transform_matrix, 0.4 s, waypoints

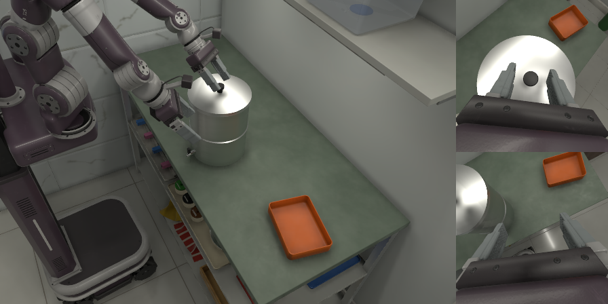R 322 -398 336, 55 -20 -81, -36 -93 0, 94. L 518 -237 300, 33 -58 -74, -87 -49 0, 56. Base. Camera -35 -1073 1051, 40 55 -73, 84 -55 4
right matrix: 0.758 -0.357 0.547 0.322 -0.292 -0.934 -0.205 -0.398 0.584 -0.004 -0.812 0.336; gripper: 0.094
left matrix: 0.359 -0.874 0.327 0.518 -0.651 -0.485 -0.584 -0.237 0.669 -0.003 -0.743 0.300; gripper: 0.056
base: 0.000 0.000 0.000

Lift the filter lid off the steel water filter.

right matrix: 0.758 -0.356 0.547 0.322 -0.292 -0.934 -0.205 -0.397 0.584 -0.004 -0.812 0.336
left matrix: 0.359 -0.874 0.329 0.517 -0.649 -0.486 -0.585 -0.237 0.671 -0.004 -0.742 0.287
